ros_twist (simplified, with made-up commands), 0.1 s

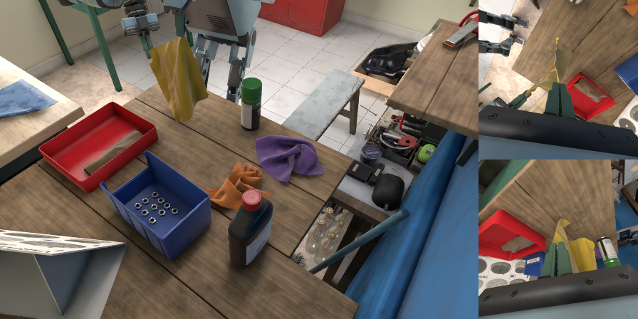R 470 7 172, 38 43 -82, -81 58 -7, 2. L 532 185 319, 0 -13 -99, 98 21 -3, 1. Base. Camera 1253 669 750, -60 -26 -75, -39 92 -1

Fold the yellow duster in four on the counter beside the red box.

right_twist: {linear: {x: -0.066, y: -0.098, z: 0.085}, angular: {x: -0.29, y: 0.22, z: 0.30}}
right_gripper: {position: 0.000}
left_twist: {linear: {x: -0.062, y: -0.010, z: -0.033}, angular: {x: -0.10, y: 0.00, z: -0.47}}
left_gripper: {position: 0.000}
cmd_vel: {linear: {x: 0.000, y: 0.000}, angular: {z: 0.00}}
